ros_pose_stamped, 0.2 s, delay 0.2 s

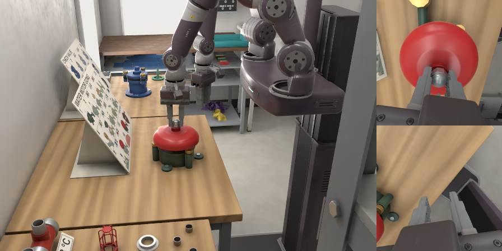R 286 -126 993, 0 0 -100, -69 -73 0, 34. L 408 76 1003, 0 0 -100, -99 14 0, 26. Base. Camera 487 1242 1545, -9 -90 -43, -99 11 -1
right_pose: {position: {x: 0.2856, y: -0.1255, z: 0.9927}, orientation: {x: 0.929, y: -0.370, z: 0.002, w: 0.001}}
right_gripper: {position: 0.0344}
left_pose: {position: {x: 0.4077, y: 0.0761, z: 1.0028}, orientation: {x: 0.655, y: -0.756, z: -0.001, w: 0.002}}
left_gripper: {position: 0.0261}
base: {forward: 0.0000, left: 0.0000, turn_left: 0.000}

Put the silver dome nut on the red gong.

right_pose: {position: {x: 0.2855, y: -0.1254, z: 0.9927}, orientation: {x: 0.929, y: -0.370, z: 0.002, w: 0.001}}
left_pose: {position: {x: 0.4080, y: 0.0770, z: 1.0021}, orientation: {x: 0.254, y: -0.967, z: 0.001, w: -0.001}}
left_gripper: {position: 0.0000}
base: {forward: 0.0002, left: 0.0001, turn_left: 0.000}
